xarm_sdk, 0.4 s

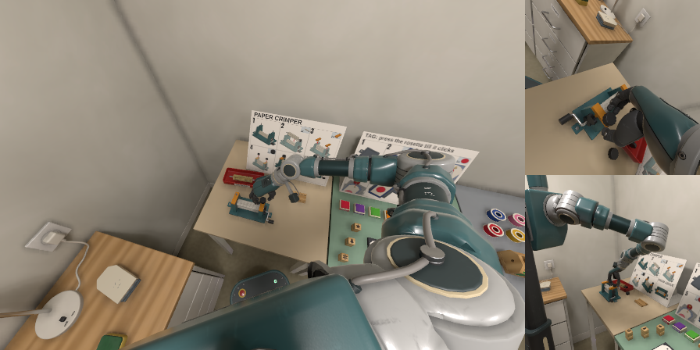R 414 -117 106, 0 -1 -100, 14 99 -1, 34, tips 15 22 124, 24 71 125, 6 72 126, -10 40 66, -21 39 59. Base. Head -17 57. Camera 120 -25 779, 52 -15 -84, -29 -96 0
arm.set_servo_cartesian([413.9, -116.7, 105.6, -179.4, 0.2, 171.9])
arm.set_gripper_position(303)
arm.move_thumb(14.9, 22.3, 124.4)
arm.move_index(24.1, 71.2, 125.1)
arm.move_middle(6.4, 71.9, 125.8)
arm.move_ring(-9.6, 39.9, 65.7)
arm.move_little(-21.0, 39.5, 59.3)
base.move(0.0, 0.0, 0.0)
head.move(-16.8, 57.3)

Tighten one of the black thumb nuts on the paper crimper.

arm.set_servo_cartesian([413.8, -114.8, 106.0, -179.5, 0.1, 218.2])
arm.move_thumb(14.8, 22.4, 124.4)
arm.move_index(24.0, 71.9, 125.1)
arm.move_middle(6.4, 72.6, 125.2)
arm.move_ring(-9.7, 40.0, 65.8)
arm.move_little(-20.8, 39.1, 58.9)
base.move(0.2, 0.0, 0.0)
